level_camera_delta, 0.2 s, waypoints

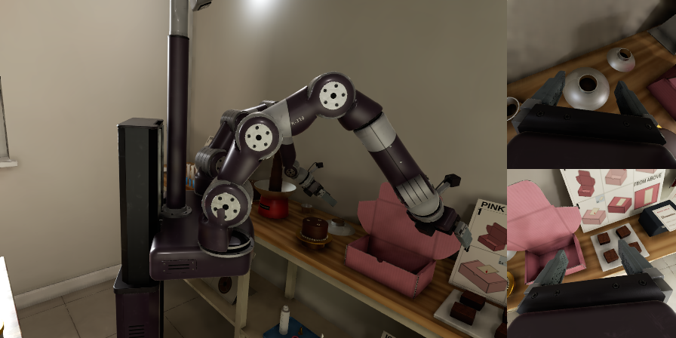R 510 299 722, 69 60 42, 52 0 -85, 94. L 365 408 1279, 82 57 4, 5 0 -100, 92. Base. Camera 543, 2 23 97, 100 -7 0

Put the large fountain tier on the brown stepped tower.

R500500500 L505539501500501499500 B500500500
